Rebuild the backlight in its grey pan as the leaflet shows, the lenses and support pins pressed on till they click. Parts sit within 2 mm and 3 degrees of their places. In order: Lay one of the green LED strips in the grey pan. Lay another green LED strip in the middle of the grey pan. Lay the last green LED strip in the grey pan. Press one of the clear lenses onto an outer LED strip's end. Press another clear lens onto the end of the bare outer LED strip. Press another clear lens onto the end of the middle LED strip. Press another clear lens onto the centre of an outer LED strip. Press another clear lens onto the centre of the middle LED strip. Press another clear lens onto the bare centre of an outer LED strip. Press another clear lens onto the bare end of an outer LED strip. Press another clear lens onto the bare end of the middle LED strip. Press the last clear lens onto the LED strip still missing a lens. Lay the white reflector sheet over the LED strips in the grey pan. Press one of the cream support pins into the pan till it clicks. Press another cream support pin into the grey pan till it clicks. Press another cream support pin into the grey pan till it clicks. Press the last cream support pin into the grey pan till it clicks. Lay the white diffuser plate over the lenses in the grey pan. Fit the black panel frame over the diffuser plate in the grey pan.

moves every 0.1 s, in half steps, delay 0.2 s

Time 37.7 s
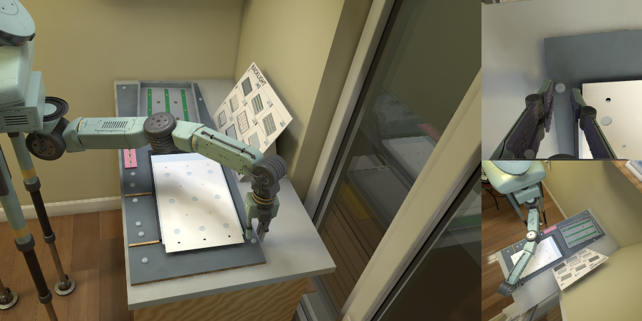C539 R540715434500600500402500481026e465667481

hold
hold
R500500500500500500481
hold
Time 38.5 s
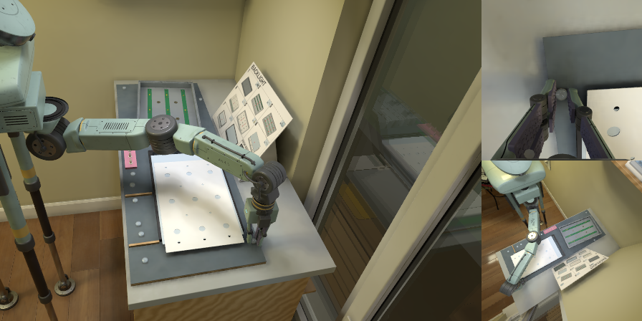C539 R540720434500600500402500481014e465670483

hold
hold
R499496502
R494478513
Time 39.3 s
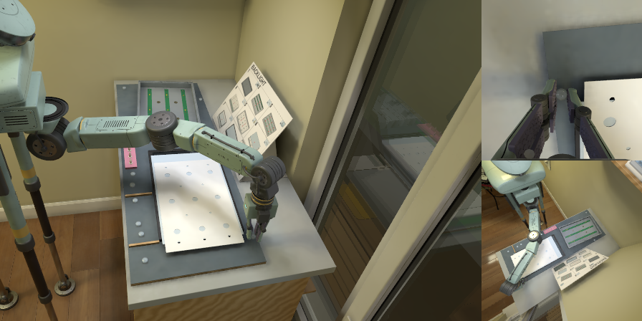C539 R539716437500600500402500481014e465667486

R452492603e468480622
R453494599e464486606
R454496597e460488597
R455496601e452488595
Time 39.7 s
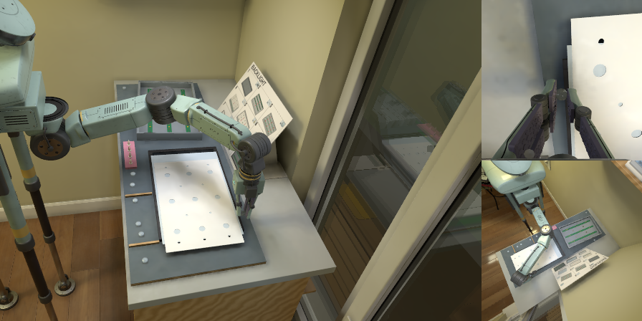C539 R530712456501600500402501481014e460661513

R455494601e448490589
R452494603e443492586
R452494603e440494581
R453494599e438496574
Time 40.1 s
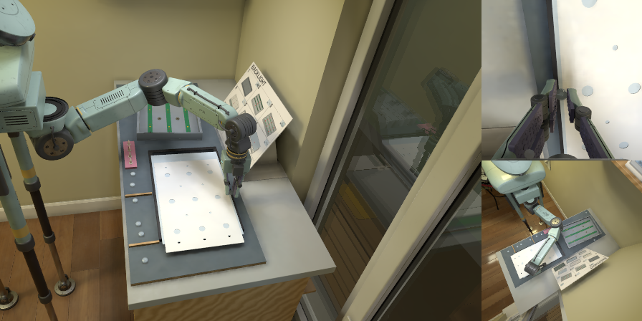C539 R520711477501600500402501481014e450658534

R455496600e435496567
R455496600e433498562
R455494600e432500558
R453494601e428502555
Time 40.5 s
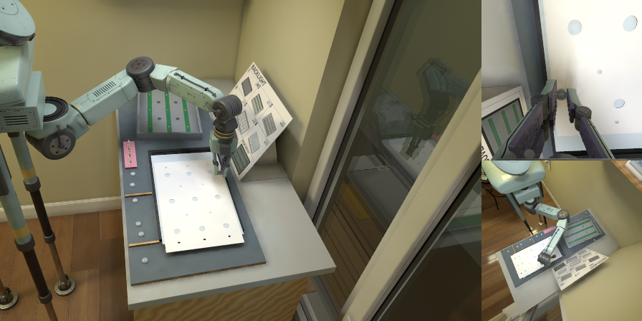C539 R510710499501600500402501481014e436657551

R454496597e431502547
R453496599e427504544
R453496599e429506538
R456494598e431506532
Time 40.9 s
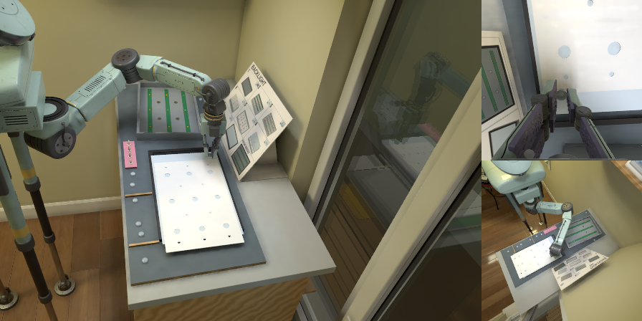C539 R500709520500600500402500481014e420657562

R455494601e432506528
R453494601e432508527
R453496599e438508522
R454496597e441506517
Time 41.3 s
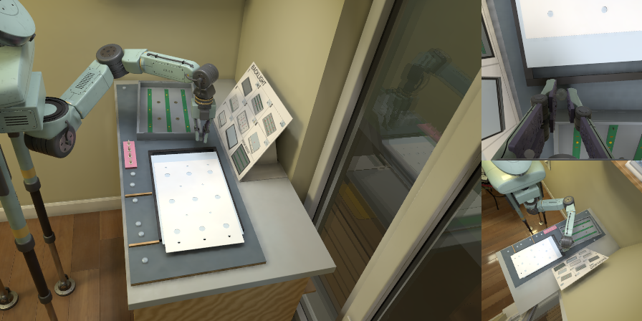C539 R490708542500600500402500481014e405659570

R454498597e444508513
R462510583e455514512
R471524565e464516511
R483520537
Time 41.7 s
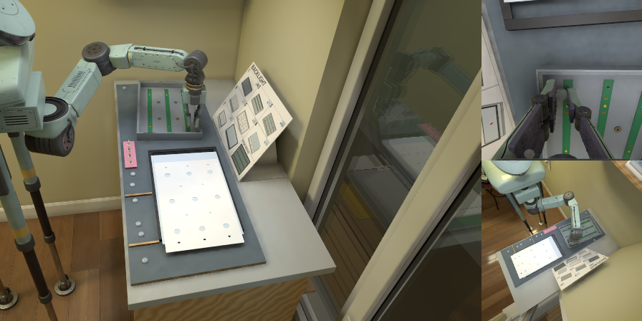C539 R480707563500600500402500481014e391661574

hold
R500500500
hold
R500504500
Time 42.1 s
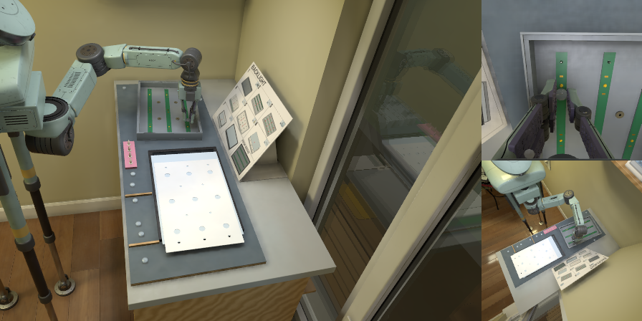C539 R476710572500600500402500481014e386663576

R500524500
R502546501500502500500
R502548501
R501534498
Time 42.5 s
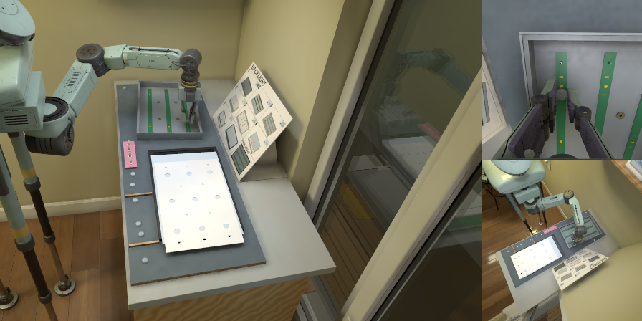C539 R476712572500600500402500481014e386664576

R500524500e498506501
R500526500
R500512500
R500498500
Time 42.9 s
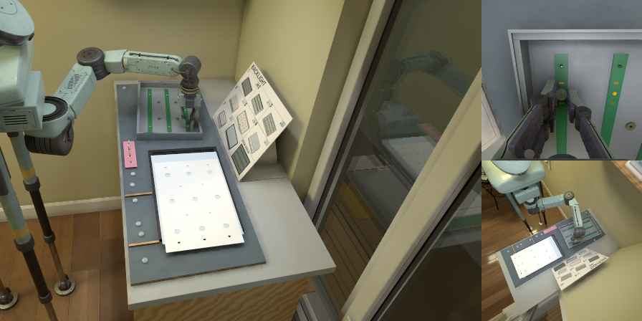C539 R476718572501600501402501482014e386667577

R500494500
hold
hold
hold
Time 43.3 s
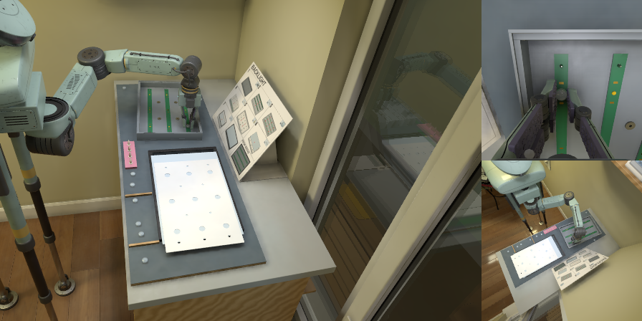C539 R476717572499600500402499482014e386667577

R500502500
R500504500500500500510
R500504500500500500508
hold
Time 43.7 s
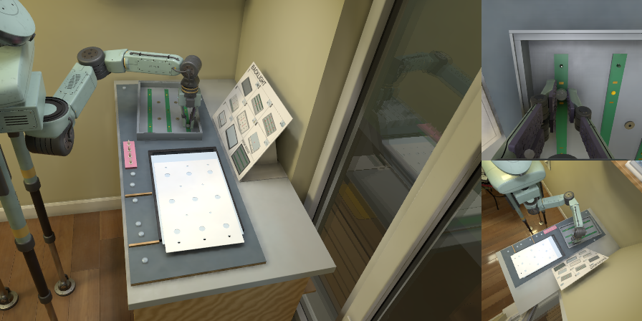C539 R476717572500600500402500482014e386667577

hold
R499494496500500500504
R498464479e500476494
R497436458e503460488
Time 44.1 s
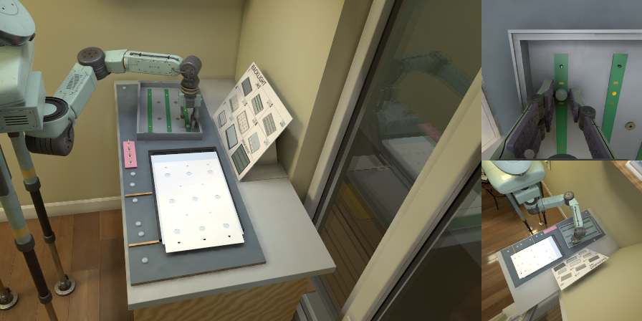C539 R476718572500600500402500482022e386667577

R494444427e505464489
R492468402e507474491
R493492394e512484493
R493500394e519486493
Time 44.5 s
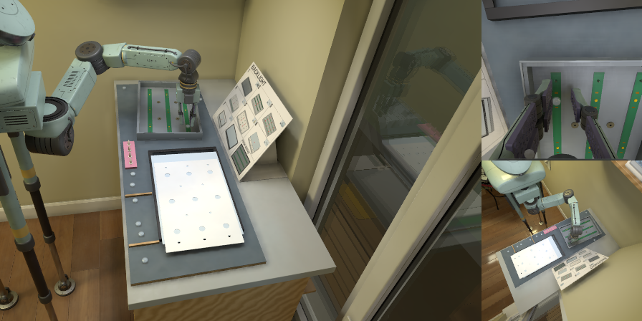C539 R475707560500600500402500482026e387661575

R493504392e526486491
R493504392e528484489
R491504392e535484487
R491504392e546500490
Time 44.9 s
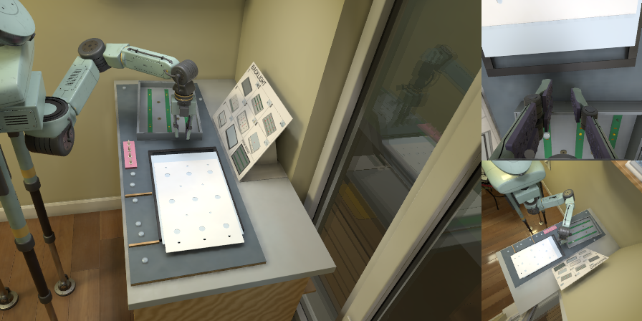C539 R473707537500600501402500482026e390657573

R493506392e558516492
R493506394
R493504394
R492504390e576510474
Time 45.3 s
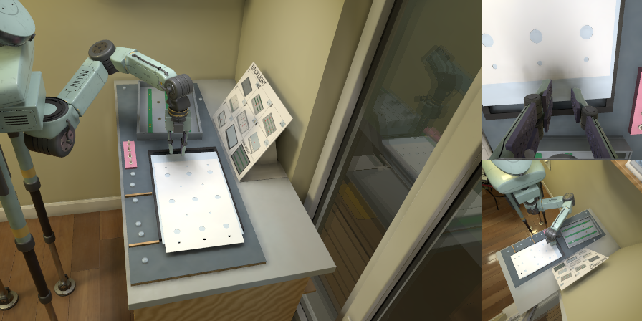C539 R471708513500600501402500482026e400656571

R493504392e580512468
R495506395e574494459
R493504394e581500450
R491504393e584512447
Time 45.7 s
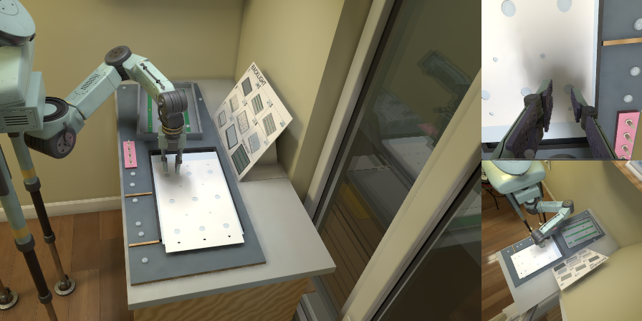C539 R470709490500600500402500482026e416657564

R493504394
R491504392
R491504392e578510424
R493504392e577520420
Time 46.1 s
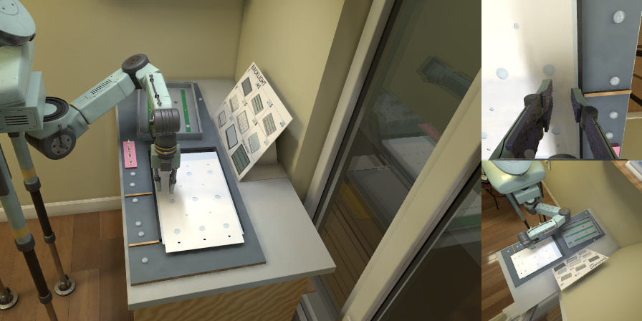C539 R468710467500600501402500482026e433656552

R493506392e564504412
R493504394e550488410
R493502394e543486406
R492504390e547510401
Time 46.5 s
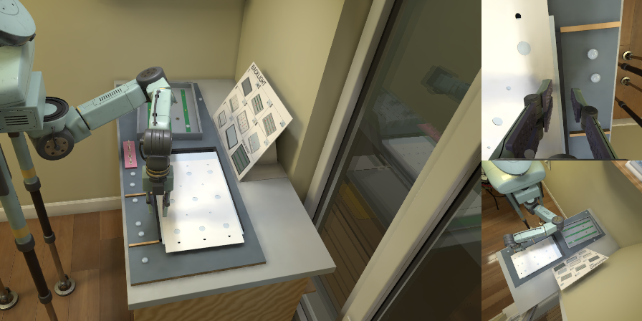C539 R466711444499600501402500482026e449657534

R493506392e545528399
R492508396
R495512415
R495516436
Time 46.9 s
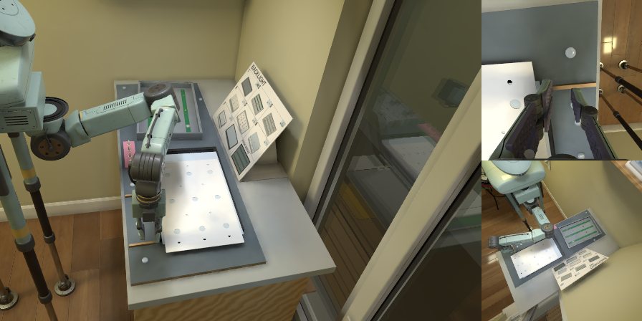C539 R465712420499600501402499482026e459659512

R499512466
R501504490
R500500500
hold
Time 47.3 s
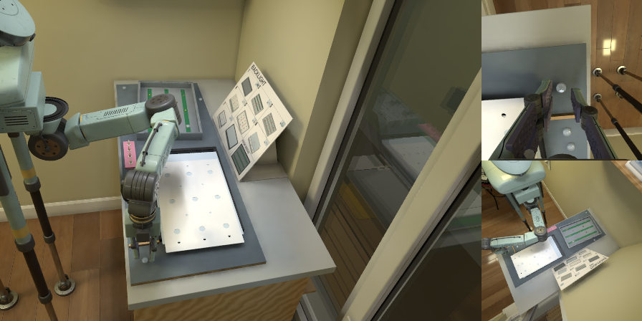C539 R464714409500600500402500482026e462661499

R500504500
R500522500500498500500
R499540502e503510503
R499532502e503508505
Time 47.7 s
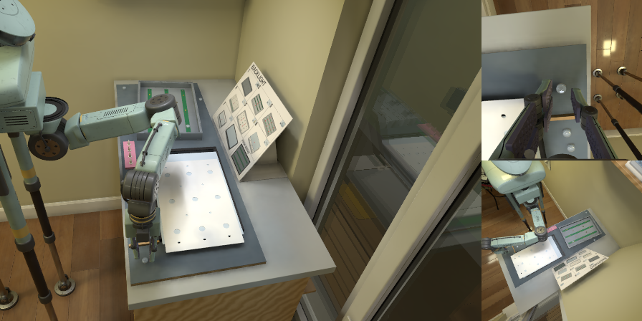C539 R464715409500600500402500482026e463661499

hold
hold
R500500500500500500481
hold
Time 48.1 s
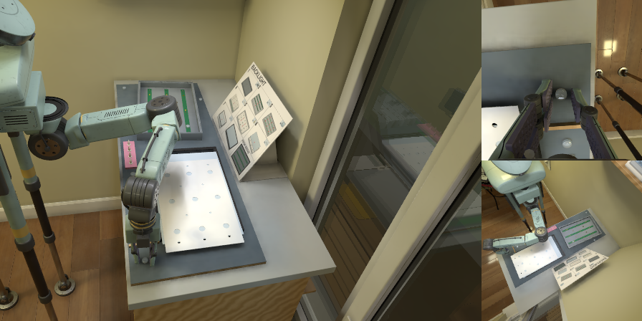C539 R464720409500600500402500481026e463663499

hold
hold
hold
hold
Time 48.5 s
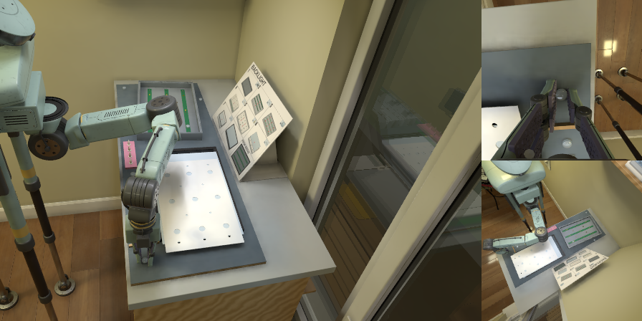C539 R464720409500600500402500481014e463663499

hold
hold
R499498502
R498480516
